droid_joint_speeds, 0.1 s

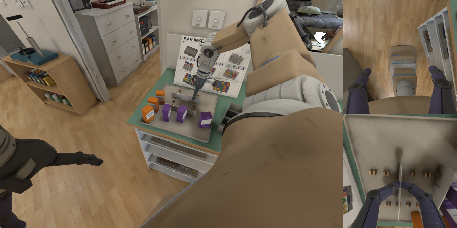R joints -53 114 13 78 -40 23 -5, 355 -604 49, 13 5 -99, -34 94 0, 0, tips 0 -5 145, 0 8 146. L joints 126 -3 -89 103 -80 33 -71, 283 24 265, 0 0 -100, 0 -100 0, 126, tips 0 75 146, 0 -74 147. Torso joints 458. Base. Head -50 48. Camera 75 -64 565, 43 -51 -75, -77 -64 0

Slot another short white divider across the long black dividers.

[0.05, 0.00, -0.01, 0.03, -0.03, -0.01, 0.00, 1.00, 0.000, 0.000, 0.000, 0.000, -0.012, -0.003, 0.00, 0.00, 0.00, 0.01, 0.00, 0.00, 0.01, 0.00, 0.000, 0.000, 0.000, 0.000, 0.000, 0.000, 0.000, 0.000, 0.000, 0.00, 0.00, 0.00]
